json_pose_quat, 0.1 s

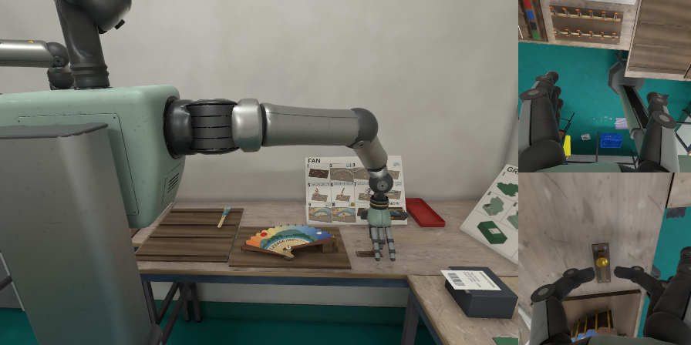R 392 -693 32, -7 1 -100, -100 0 7, 25, tips 0 -22 129, 23 102 129, 0 20 131, -23 101 131. L 419 357 416, -1 0 -100, 0 -100 0, 126, tips 0 76 145, 23 -74 147, 0 -74 147, -23 -74 147. Base. Camera -510 -392 632, 94 11 -33, 10 -99 -5
{"right": {"position": [0.392, -0.693, 0.032], "rotation": [0.022, 0.708, -0.705, -0.026], "gripper": 0.025, "thumb": [0.000, -0.022, 0.129], "index": [0.023, 0.102, 0.129], "middle": [0.000, 0.020, 0.131], "ring": [-0.023, 0.101, 0.131]}, "left": {"position": [0.419, 0.357, 0.416], "rotation": [0.001, 1.000, -0.001, -0.004], "gripper": 0.126, "thumb": [0.000, 0.076, 0.145], "index": [0.023, -0.074, 0.147], "middle": [0.000, -0.074, 0.147], "ring": [-0.023, -0.074, 0.147]}, "base": [0.000, 0.000, 0.000]}

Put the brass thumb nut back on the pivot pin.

{"right": {"position": [0.393, -0.693, 0.017], "rotation": [0.024, 0.709, -0.704, -0.023], "middle": [0.000, 0.021, 0.130], "ring": [-0.023, 0.103, 0.129]}, "left": {"position": [0.418, 0.358, 0.416], "rotation": [0.002, 1.000, 0.000, -0.004]}}
